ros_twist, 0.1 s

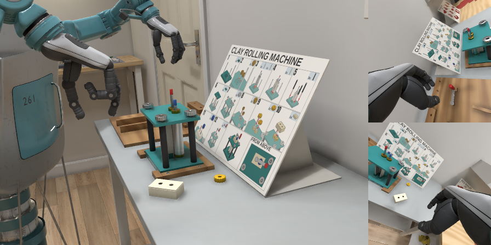R 451 -302 225, -1 0 -100, 97 26 -1, 24, tips 15 19 125, 15 74 125, 6 43 74. L 450 302 224, -1 0 -100, -97 26 1, 25, tips 15 -27 125, 24 -67 125, 7 -67 125. Base. Camera 730 -923 393, -19 94 -29, 98 17 -8

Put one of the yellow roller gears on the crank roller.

right_twist: {linear: {x: -0.003, y: 0.002, z: -0.081}, angular: {x: 0.00, y: 0.00, z: 0.00}}
right_gripper: {position: 0.025}
right_thumb: {thumb_x: 0.000, thumb_y: 0.000, thumb_z: 0.000}
right_index: {index_x: 0.000, index_y: 0.000, index_z: 0.000}
right_middle: {middle_x: 0.000, middle_y: 0.000, middle_z: 0.000}
left_twist: {linear: {x: 0.001, y: -0.003, z: -0.083}, angular: {x: 0.01, y: 0.02, z: 0.00}}
left_gripper: {position: 0.026}
left_thumb: {thumb_x: 0.000, thumb_y: 0.000, thumb_z: 0.000}
left_index: {index_x: 0.000, index_y: 0.000, index_z: 0.000}
left_middle: {middle_x: 0.000, middle_y: 0.000, middle_z: 0.000}
cmd_vel: {linear: {x: 0.000, y: 0.000}, angular: {z: 0.00}}
